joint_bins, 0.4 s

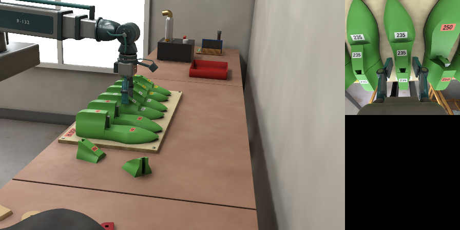R joints 2 87 38 38 0 -87 -1, 586 -18 78, 0 0 -100, -2 -100 0, 49. Torso joints 623. Camera 907 -1310 493, -11 94 -33, 99 14 5

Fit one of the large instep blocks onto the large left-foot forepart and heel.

129 140 128 128 128 116 127 131 128
